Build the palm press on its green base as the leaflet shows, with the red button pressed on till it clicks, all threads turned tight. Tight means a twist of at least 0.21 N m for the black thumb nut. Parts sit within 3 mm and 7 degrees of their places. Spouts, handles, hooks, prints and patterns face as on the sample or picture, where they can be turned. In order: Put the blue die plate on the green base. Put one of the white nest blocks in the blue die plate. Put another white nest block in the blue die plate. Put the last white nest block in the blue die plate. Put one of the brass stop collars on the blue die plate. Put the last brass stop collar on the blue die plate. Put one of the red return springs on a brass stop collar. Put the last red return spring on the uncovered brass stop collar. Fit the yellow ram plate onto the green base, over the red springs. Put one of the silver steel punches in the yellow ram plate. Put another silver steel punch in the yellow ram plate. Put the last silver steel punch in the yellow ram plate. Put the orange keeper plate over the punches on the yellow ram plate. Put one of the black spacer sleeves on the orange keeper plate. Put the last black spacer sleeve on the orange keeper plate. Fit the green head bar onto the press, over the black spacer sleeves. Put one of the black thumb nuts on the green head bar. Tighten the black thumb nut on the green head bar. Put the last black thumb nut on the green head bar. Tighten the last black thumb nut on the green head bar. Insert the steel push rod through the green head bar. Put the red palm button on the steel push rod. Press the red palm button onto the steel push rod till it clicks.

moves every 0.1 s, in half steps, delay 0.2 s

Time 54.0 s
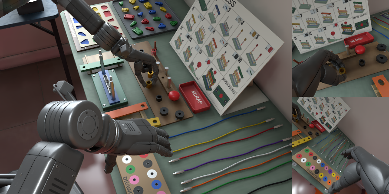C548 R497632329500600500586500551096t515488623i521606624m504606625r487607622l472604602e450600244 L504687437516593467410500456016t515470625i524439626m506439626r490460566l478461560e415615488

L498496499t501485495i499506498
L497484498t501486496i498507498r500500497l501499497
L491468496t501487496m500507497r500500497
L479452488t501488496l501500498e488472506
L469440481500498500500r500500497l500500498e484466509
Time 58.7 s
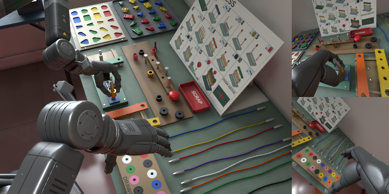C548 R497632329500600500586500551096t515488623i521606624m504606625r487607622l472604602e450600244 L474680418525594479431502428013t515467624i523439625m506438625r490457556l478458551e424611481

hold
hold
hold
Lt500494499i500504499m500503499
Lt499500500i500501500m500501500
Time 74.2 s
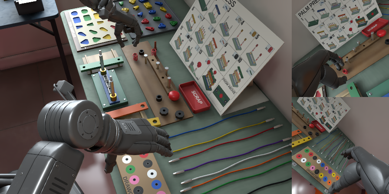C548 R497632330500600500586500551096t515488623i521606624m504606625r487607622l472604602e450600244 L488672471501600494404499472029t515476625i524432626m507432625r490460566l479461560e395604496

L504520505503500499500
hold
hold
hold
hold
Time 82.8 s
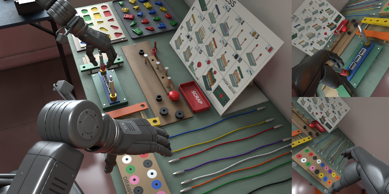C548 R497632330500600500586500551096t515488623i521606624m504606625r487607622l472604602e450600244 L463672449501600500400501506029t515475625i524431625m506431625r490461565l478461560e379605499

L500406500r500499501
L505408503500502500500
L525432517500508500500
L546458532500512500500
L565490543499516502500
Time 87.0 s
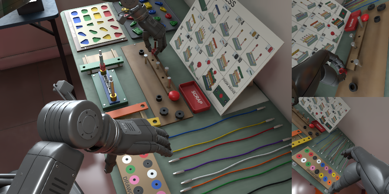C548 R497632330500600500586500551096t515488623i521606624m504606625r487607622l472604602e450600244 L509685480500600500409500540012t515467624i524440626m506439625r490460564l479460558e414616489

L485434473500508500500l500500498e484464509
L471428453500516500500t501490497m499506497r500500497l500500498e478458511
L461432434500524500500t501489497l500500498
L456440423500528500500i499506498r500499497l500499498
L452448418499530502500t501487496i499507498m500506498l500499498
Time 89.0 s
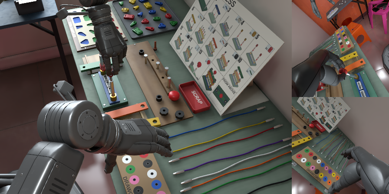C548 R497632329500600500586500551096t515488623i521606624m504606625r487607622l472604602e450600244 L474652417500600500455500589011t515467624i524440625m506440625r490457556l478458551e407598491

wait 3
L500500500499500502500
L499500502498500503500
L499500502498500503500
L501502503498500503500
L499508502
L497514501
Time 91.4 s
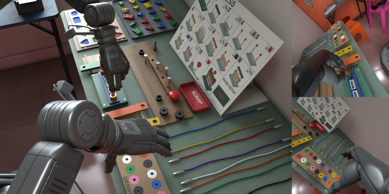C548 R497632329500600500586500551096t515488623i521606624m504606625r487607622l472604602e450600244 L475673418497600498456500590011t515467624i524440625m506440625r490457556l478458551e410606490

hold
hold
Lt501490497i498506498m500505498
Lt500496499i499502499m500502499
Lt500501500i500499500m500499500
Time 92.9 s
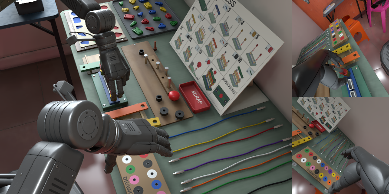C548 R497632329500600500586500551096t515488623i521606624m504606625r487607622l472604602e450600244 L475676418497600498455500590038t515480625i524426625m506427625r490459561l479461556e411608490

L497484501l500500502
L499466502r500500501l500500502
L499442502
L498420499e493464500
L499406497e495458497
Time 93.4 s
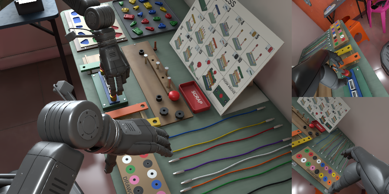C548 R497632329500600500586500551096t515488623i521606624m504606625r487607622l472604602e450600244 L475669418497600498455500589039t515481625i524426625m506426625r490460566l478461559e410605491

L501408496500502500500e495462497
L509430484500504500500
L517460468500506500500
L529500454501510498500
L535532442501512498500
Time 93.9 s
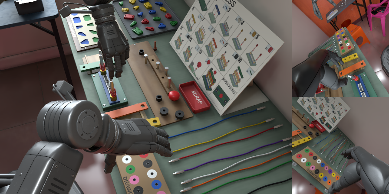C548 R497632329500600500586500551096t515488623i521606624m504606625r487607622l472604602e450600244 L477650414497600498458501591039t515481625i524426625m506426625r490460566l478461559e412597488

L536556437501512498500e571520454
L537566440501514498500e566526454
L533574445501514496500e562540453
L531578448501514496500e554544454
L526572455499512497500e544544458
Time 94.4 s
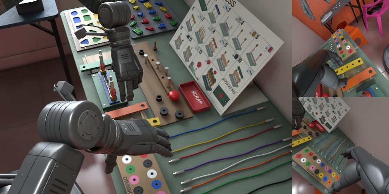C548 R497632329500600500586500551096t515488623i521606624m504606625r487607622l472604602e450600244 L487665398498600500469500595039t515481625i524426625m506426625r490460566l478461559e429603476

L522570462499510497500e537546460
L513554477499506497500e524536473
L505536489499504497500
L499516497
hold
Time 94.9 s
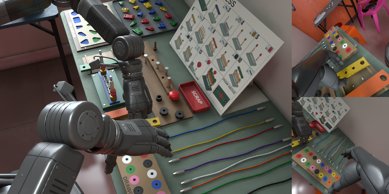C548 R497632329500600500586500551096t515488623i521606624m504606625r487607622l472604602e450600244 L493681390500600500477500597039t515481625i524426625m506426625r490460566l478461559e438613468

L499498502
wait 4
L498496503
hold
hold
hold
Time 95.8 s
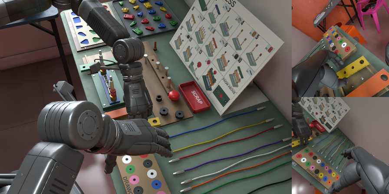C548 R497632329500600500586500551096t515488623i521606624m504606625r487607622l472604602e450600244 L493682390500600500477500597039t515481625i524426625m506426625r490460566l478461559e438614468

L497508501
L497518501
L497524501
L497520501
L497512501
hold
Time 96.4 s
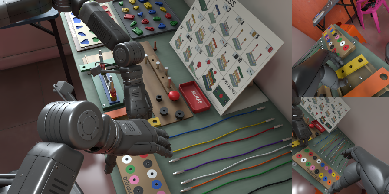C548 R497632329500600500586500551096t515488623i521606624m504606625r487607622l472604602e450600244 L492687390500600500477500597039t515481625i524426625m506426625r490460566l478461559e438616467

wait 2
Lt500494500i500505500m500505500
hold
Lt500494500i500505500
Lt500495500i500505500m500505500
Lt500495500i500505500m500505500
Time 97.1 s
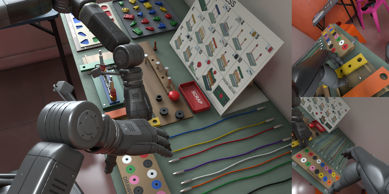C548 R497632329500600500586500551096t515488623i521606624m504606625r487607622l472604602e450600244 L492687390500600500477500597030t515476625i524430625m506430625r490460566l478461559e438617467

Lt500499500i499501500m501500500
Lt501488497i499505499m500503499r500500499
Lt502477492i498509497m499508496r500500497l501500497
Lt503470489i498514496m499513495
Lt503473490r500500497
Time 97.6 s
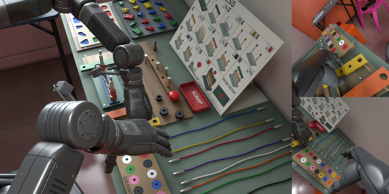C548 R497632329500600500586500551096t515488623i521606624m504606625r487607622l472604602e450600244 L492687390500600500477500597025t515473624i524432626m506432625r490460565l478461558e438617467

L499488502t502473490i498516495m500515494r500500497l501499498
L499472502l501499498
L497456505500494500500r500500497l500500498
L492444512500486500500r500500497l500500498e490454515
L489444516500476500500
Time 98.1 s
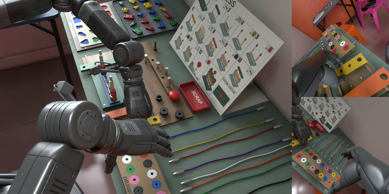C548 R497632329500600500586500551096t515488623i521606624m504606625r487607622l472604602e450600244 L492682390500600500476500597024t515472624i523433625m507433625r490460561l479460554e437614468

L486448520500468500500r500499497l500499498
L486458524500464500500
L485460526500464500500
L482462526500464500500
L483462527500462500500t503472490r499499499l500499499e472440509
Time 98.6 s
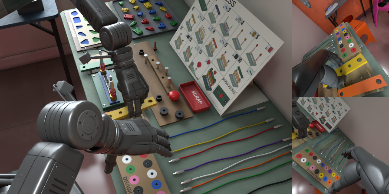C548 R497632329500600500586500551096t515488623i521606624m504606625r487607622l472604602e450600244 L489670396500600500450500586024t515472624i523433625m507433625r490459557l479459552e431599474

L482466529500462500500e470442508
L482466529500462500500e469452510
L481468531499464502500r500498499e470462508
L483468532500464500500
L480470532500462500500
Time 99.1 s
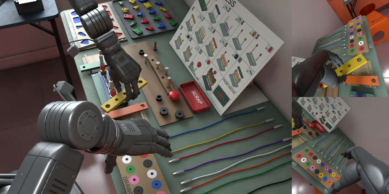C548 R497632329500600500586500551096t515488623i521606624m504606625r487607622l472604602e450600244 L485661403500600500423500564024t515472624i523433625m507433625r490458556l478458551e422585477

L480468532500462500500
L479470534500462500500
L479472534500462500500
L478474536500462500500e470480508
L479474534500464500500
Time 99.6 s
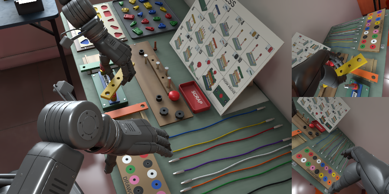C548 R497632329500600500586500551096t515488623i521606624m504606625r487607622l472604602e450600244 L480654412501600500406501533024t515472624i523433625m507433625r490457556l478458551e413580482

L480476535501464503500
L479478537501462503500
L477480537500462500500
L477482537501464498500
L475486539500464500500
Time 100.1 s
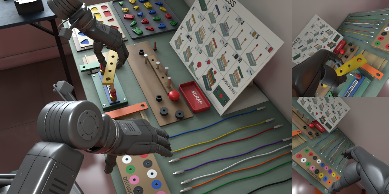C548 R497632329500600500586500551096t515488623i521606624m504606625r487607622l472604602e450600244 L475648422500600500400500499024t515472624i523433625m507433625r490457556l478458551e405577484

L476492542502464501500e481490504
L478506538502468501500e487498505
L480524532500474500500e493508507
L485538521500484500500e503520509
L493538510e512532511
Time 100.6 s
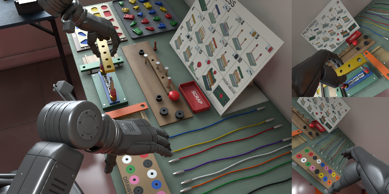C548 R497632329500600500586500551096t515488623i521606624m504606625r487607622l472604602e450600244 L469649432500600500405500468024t515472624i523433625m507433625r490457556l478458551e401577486

L496526502e512534511
L497510501e505518506
L497500501500500500500
hold
hold
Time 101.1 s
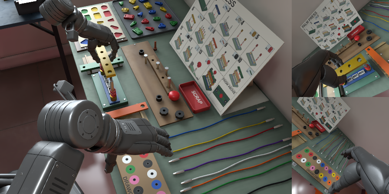C548 R497632329500600500586500551096t515488623i521606624m504606625r487607622l472604602e450600244 L468655434500600500406500466024t515472624i523433625m507433625r490457556l478458551e403582488

hold
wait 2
L498500499498500499500
L498502499494500498500i499515496m498515494
L498506499
L498508499
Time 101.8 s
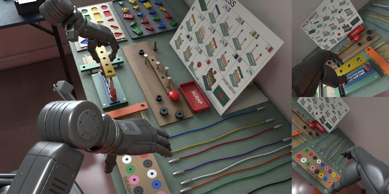C548 R497632329500600500586500551096t515488623i521606624m504606625r487607622l472604602e450600244 L469656433500600499406500466024t515472624i523433625m507433625r490457556l478458551e402583488

L498510499
L499508502
L499504502
hold
hold
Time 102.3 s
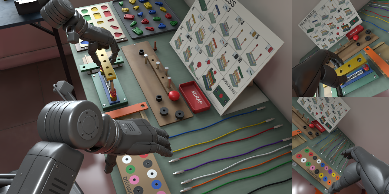C548 R497632329500600500586500551096t515488623i521606624m504606625r487607622l472604602e450600244 L469659433501600498406500466024t515472624i524433626m505433625r490457556l478458551e403585489

hold
L497500501501500498500
L497504501
L498510499
L498514499
L497514501
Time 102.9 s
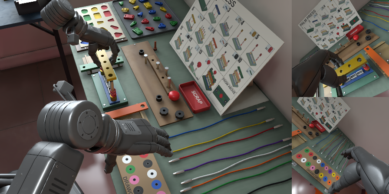C548 R497632329500600500586500551096t515488623i521606624m504606625r487607622l472604602e450600244 L469660433501600498406501466024t515472624i524433626m505433625r490457556l478458551e404586489

L497514501
hold
hold
hold
L498506499
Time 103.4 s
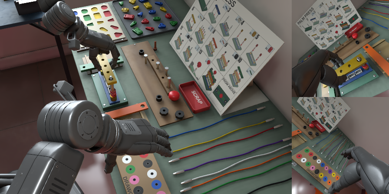C548 R497632329500600500586500551096t515488623i521606624m504606625r487607622l472604602e450600244 L469663433501600498406500466024t515472624i524433626m505433625r490457556l478458551e405587489

L500516500
L499530502e510534507
L497536501
L497532501
L498520499
